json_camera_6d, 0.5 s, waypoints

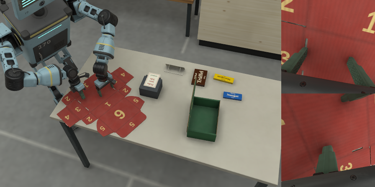R -368 22 1829, 24 73 64, 65 37 -67, 0. L -223 -20 1859, 8 61 79, -71 59 -39, 89. Base. Camera 1445, -7 -62 -78
{"right": {"position": [-0.368, 0.022, 1.829], "rotation": [0.724, -0.575, 0.380, 0.646, 0.374, -0.665], "gripper": 0.000}, "left": {"position": [-0.223, -0.020, 1.859], "rotation": [0.702, 0.527, -0.479, -0.709, 0.587, -0.392], "gripper": 0.089}, "base": [0.000, 0.000, 0.000]}

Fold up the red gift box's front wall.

{"right": {"position": [-0.402, -0.031, 1.810], "rotation": [0.721, -0.575, 0.386, 0.675, 0.458, -0.579], "gripper": 0.000}, "left": {"position": [-0.223, -0.012, 1.873], "rotation": [0.693, 0.542, -0.475, -0.718, 0.581, -0.385], "gripper": 0.090}, "base": [0.000, 0.000, 0.000]}
